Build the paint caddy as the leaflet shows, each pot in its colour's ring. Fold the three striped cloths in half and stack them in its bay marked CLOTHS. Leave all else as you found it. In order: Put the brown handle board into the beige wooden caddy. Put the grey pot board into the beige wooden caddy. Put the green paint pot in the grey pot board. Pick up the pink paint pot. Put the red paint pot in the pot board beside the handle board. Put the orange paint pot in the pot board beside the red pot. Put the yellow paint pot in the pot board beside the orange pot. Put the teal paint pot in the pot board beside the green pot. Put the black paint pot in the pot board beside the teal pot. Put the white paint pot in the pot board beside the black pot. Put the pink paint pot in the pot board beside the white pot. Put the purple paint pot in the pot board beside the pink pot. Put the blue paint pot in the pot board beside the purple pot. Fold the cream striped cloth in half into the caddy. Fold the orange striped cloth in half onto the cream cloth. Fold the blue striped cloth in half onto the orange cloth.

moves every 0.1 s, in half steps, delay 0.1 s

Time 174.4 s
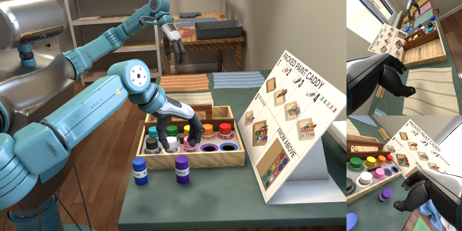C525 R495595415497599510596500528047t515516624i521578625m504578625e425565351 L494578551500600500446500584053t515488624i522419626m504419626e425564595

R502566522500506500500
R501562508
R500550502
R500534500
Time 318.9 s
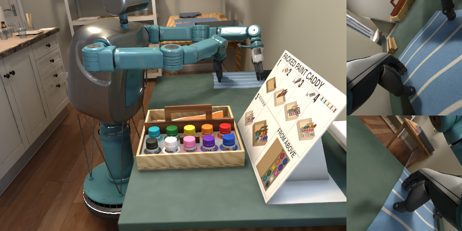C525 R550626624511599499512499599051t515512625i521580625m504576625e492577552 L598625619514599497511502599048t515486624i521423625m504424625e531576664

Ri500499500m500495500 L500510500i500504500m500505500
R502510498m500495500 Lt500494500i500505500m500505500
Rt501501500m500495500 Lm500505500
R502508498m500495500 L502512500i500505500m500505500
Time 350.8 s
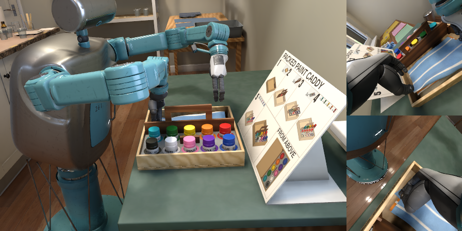C525 R473623492489589455504545589000t521544581i517547624m506543575e467557422 L530600501500600500502500600040t515481624i521426625m504426625e498565585

R499502492
R498500490
R500500488
R500502488i500502501
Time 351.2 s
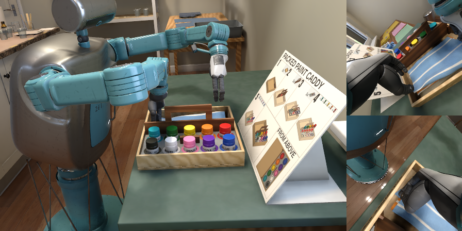C525 R473623490489589455504545589000t521544581i518546624m506543575e466557421 L530600501500600500502500600040t515481624i521426625m504426625e498565585

R500502488
R500502488
R500502488
R500502488i499501500
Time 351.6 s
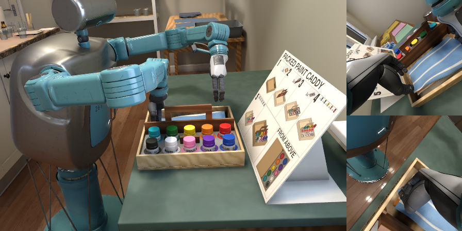C525 R473623488489589455504545589000t521544581i518547624m506543575e465557419 L530600501500600500502500600040t515481624i521426625m504426625e498565585

R500500488
R500500486
R500502486
R500504488i500502501
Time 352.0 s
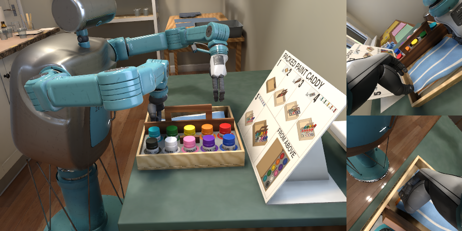C525 R473623485489589455504545589000t521544581i518546624m506543575e463558416 L530600501500600500502500600040t515481624i521426625m504426625e498565585

R500502488
R500502490
R501502492
R499502494
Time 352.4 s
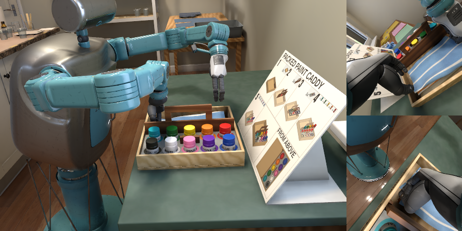C525 R473624483489589455504545589000t521544581i518547624m506543575e462558414 L530600501500600500502500600040t515481624i521426625m504426625e498565585

Ri499502501
R500502498
R500502498i499503501
hold
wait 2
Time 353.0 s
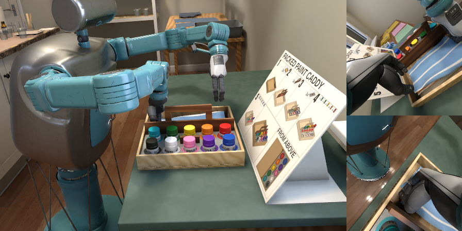C525 R473624482489589455504545589000t521544581i517547624m506543575e461558414 L530600501500600500502500600040t515481624i521426625m504426625e498565585

Ri499504501
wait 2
R500496500502500500500 L500504498
R500488500i499505502 L497508494
R502480502506498499500i499503501 L492516489
R503474506508498497500i500501500 L491520485500502500500
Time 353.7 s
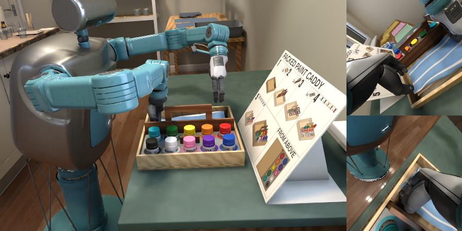C525 R473623482489589456504545589000t521544581i517548625m506543575e461558413 L530601500500600500502500600040t515481624i521426625m504426625e498565585

R506476509512500496500i500498499 L491524481e501506492
R508482511513500496500 L488528478e501506492
R510490512516498497500i500498500 L486530478
R511494514516498497500i500500501 L486530478498502500500
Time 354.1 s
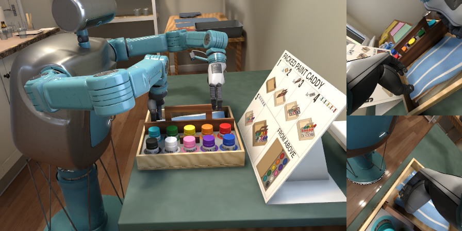C525 R475618484492593464504536593000t521544581i517548624m506543575e459558411 L527606496500600500502500600040t515481624i521426625m504426625e499567583

R511496516516500497500 L488530478
R511496516516500497500 L488530478500502500500
R513498516518500497500 L488532480
R511500514516500497500 L489532484
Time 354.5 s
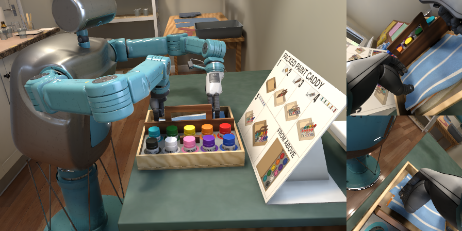C525 R477617487494596474504526596000t521544581i517547624m506543575e458560409 L525612491500600500504500600040t515481624i521426625m504426625e499570580

R508508513510500498500 L492530489
R506516509506500499500 L495526495
R503520506 L495520497
R500516502 L498514498
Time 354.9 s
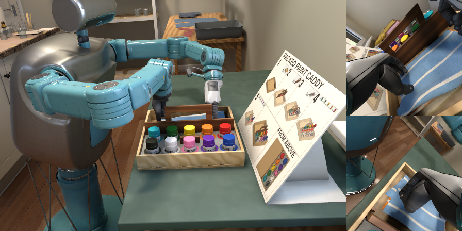C525 R479619491495598483504518598000t521544581i517547624m506543575e458564408 L523619489500600500504500600040t515481624i521426625m504426625e499573579

R500508502
hold
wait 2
L500502500
R500502500 L500504500
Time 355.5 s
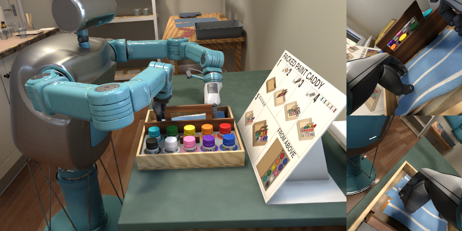C525 R479621491495598483504518598000t521544581i517547624m506543575e458565408 L523620489500600500504500600040t515481624i521426625m504426625e499574579

R500504498 L500504500
L500504500
R500502498 L500504500
R500502498 L500504500
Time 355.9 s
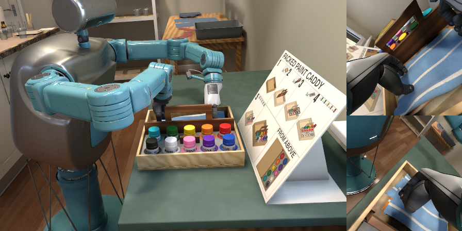C525 R479621491495598483504518598000t521544581i517547624m506543575e458565408 L523621489500600500504500600040t515481624i521426625m504426625e499575579

R500504498 L500504500
R502504498 L500504500
R502504498 L500504500
Li500499500
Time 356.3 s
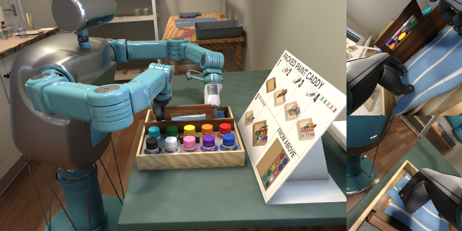C525 R479622490495598483504518598000t521544581i517547624m506543575e458566408 L523622489500600499504501600040t515481624i521426625m504426625e499575579

L500504500
Li500499501
R500502498
Ri499502501
hold
Li499498500
hold
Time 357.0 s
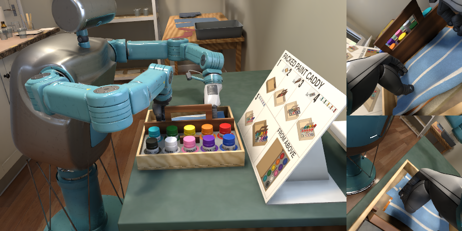C525 R479622490495598483504518598000t521544581i517547624m506543575e458566408 L523622489500600499504501600040t514481624i521427626m504426625e499575579

Lm501500501
hold
Li500498500
hold
Li501498500m500499500
L500504500500502500500
R500502502500498498500
R501502504
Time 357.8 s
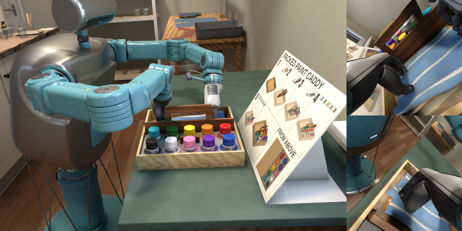C525 R479622490495598483504518598000t521544581i517548624m506543575e458566408 L523622489500600499504501600041t515481624i521425625m505426625e499575579

R501500506
R501500508 Lt501499500i500499500
R500502510i499503501 Lm499499501
R500502510 Li500500501
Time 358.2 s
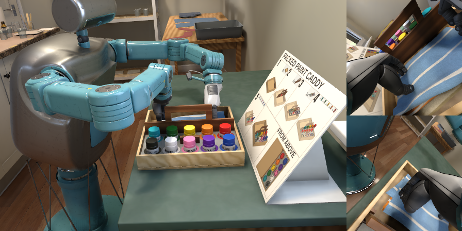C525 R479622492496598482504518598000t521544581i517547624m506543575e459566409 L523622489500600499505501600040t515481624i521425625m505426625e499576579

R499502508
R499500508
R500502510
R500502510
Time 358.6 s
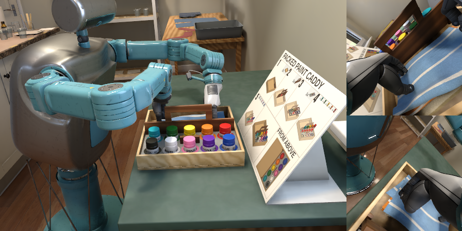C525 R478622493496598482504518598000t521544581i517548624m506543575e460566410 L523622488500600499505501600040t515481624i521426626m504426626e499576579

R500502510i499503501
R500500510 Li500499499
R500502510 Lm500498500
R499502508
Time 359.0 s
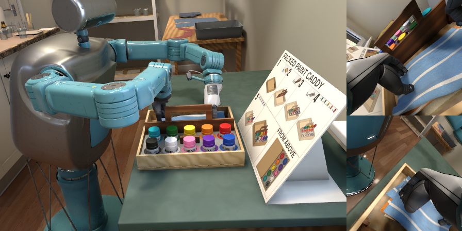C525 R478622496496598482504518598000t521544581i517548625m506543575e461566412 L523622489500600499505501600039t515481624i521426625m504426626e499576579

R499502508
R499500508
R499502506
hold
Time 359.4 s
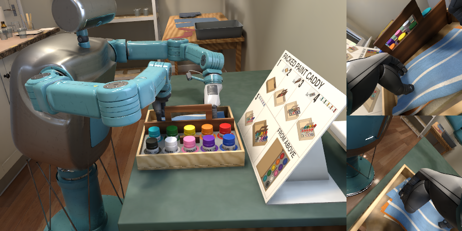C525 R478622497496598482504518598000t521544581i517548625m506543575e462566413 L523622489500600499505501600040t515480624i521426625m504425625e499576579

Lt500501500
hold
Li501499501
hold
hold
Li500499500
Ri499504501
Lt500500501
Lm500499501
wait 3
R500500500i499505501 L500498500t500499499i499500500m499500500
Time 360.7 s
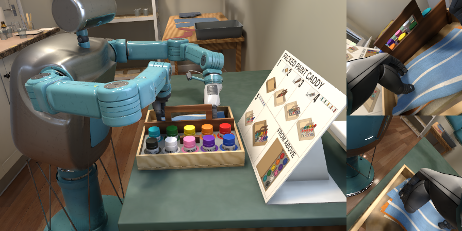C525 R478622497496598482504518598000t521544581i517547624m506543575e462566413 L523622489500600499505501600040t515481625i521426625m504426625e499576579

R500496502 L500492500500498500500t500497499i499502500m500502500
R500494502 L498482500498498500500t500493499i500503500
R500490502502502500500i499506501 L494476501496500501500t501488498i500506499m500504499
R498488500i499504501 L484478499492500501500t501483496i500510498m500505498
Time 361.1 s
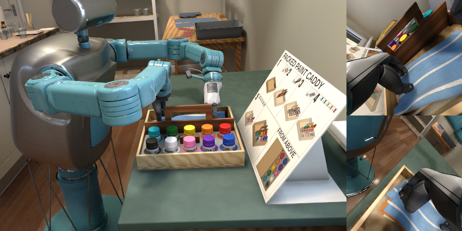C525 R478621498496598483504518598000t521544581i517548624m506543575e463565414 L522619489500600498504502600033t515476624i521428625m504427625e499575579

R498486500i500502501 L475484494488500500500t500501500i500501500m500502500
R498486500500500502500i500501500 L466492493486500500500t499504502i500502501m500504501
R498488500i500499500 L460496490484500501500t499504502i500501501
R495492497i500499500 L460498490484500501500i500504500m500505500
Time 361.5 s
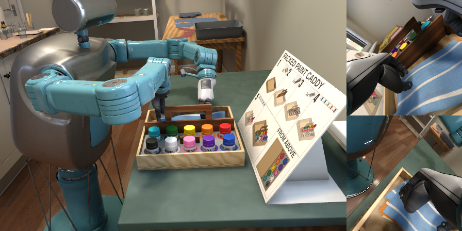C525 R478619498496599483504517598000t521544581i517549625m506543575e462564413 L518616487500600491504509599024t515471623i521432625m504431625e499575583

R491494495i500499500 L458498491484500503500t500496500i500505500m500505500
R489496496 L458498491484500503500t500496500i500504500m500505500e496508523
R489498496500500502500 L460498490484500501500i500504500m500505500
R487502494 L460498492484500501500t500497500i500505500m500505500
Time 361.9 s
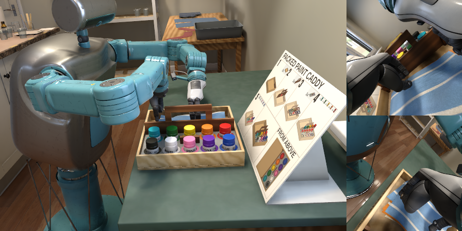C525 R476617497495599484504517598000t521544581i517548624m506543575e461564412 L508615484499597477504523597015t515468624i521438625m504437625e498578589

R487504494 L460500492484500501500t500497500i500505500m500505500
R491506495 L460500490484500501500t500497500i500505500m500505500
R493508497 L462502490486500502500t500496500i500505500m500505500
R495510497500502502500 L470512493490500502500t500496500i500505500m500506500
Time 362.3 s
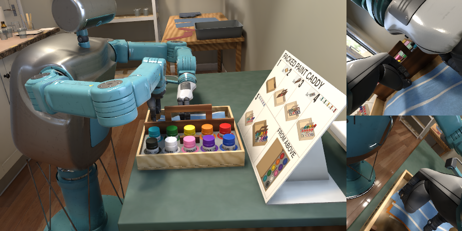C525 R473618496495599484504517599000t521544581i517548624m506543575e460564411 L499615482499594466504534594006t515465624i521444625m504443626e497581592

R498512498 L481518497t500496500i500505500m500505500
R498510500 L490518500t500496500i500504500
R498506500 L494514499t500496500
Lt500496500
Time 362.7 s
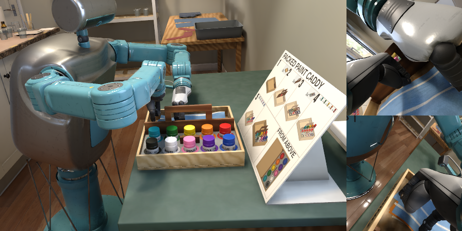C525 R473620496494598484505516599000t521544581i517548624m506543575e460565410 L496618481499593463503537593000t516461624i521448626m504449626e496584593

Lt500497499i500504498m500502499
Lt501491497i499507497m500503498
hold
Lt500497499i500503499m500501500
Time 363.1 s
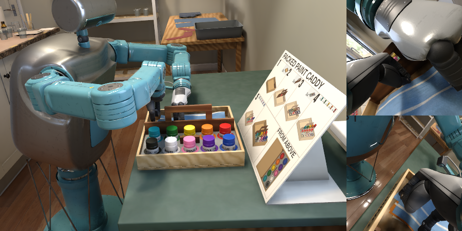C525 R473620496494598484505516599000t521544581i517548624m506543575e460565410 L495619481499593463503537593000t515459624i521449626m504451625e496585593

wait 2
Li500503499
hold
L500502500
R502506500 L500506500
R502512500 L500510500
R502514500 L500512500
R502510500 L500510502
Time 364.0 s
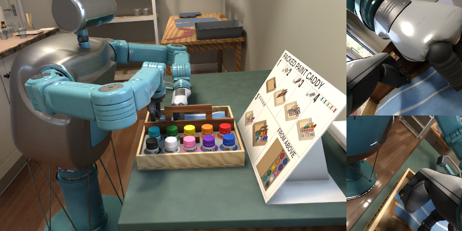C525 R473621496494598484505516599000t521544581i517548624m506543575e460566410 L495620481499593463503537593000t515459624i522449626m504451625e496585593

R502508500 L500508502t501494498i499507498m500502499
R500508500 L500506500t502487495i498511496m501505498
R500506500 L500506500t502481493i498516494m501507497
Lt502482492
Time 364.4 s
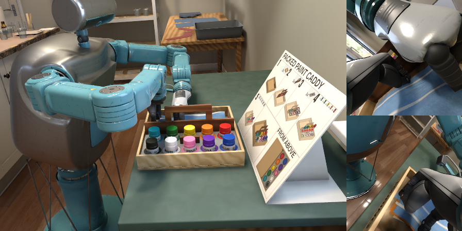C525 R473623496494598484505516599000t521544581i517547624m506543575e460567410 L495621481499593463503537593000t515458624i522450626m504451625e496586593

Ri500502501
hold
hold
Ri499503501
hold
hold
Ri499503501
Ri499504501
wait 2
R500504498 Lt504481493
R501504494i499505502
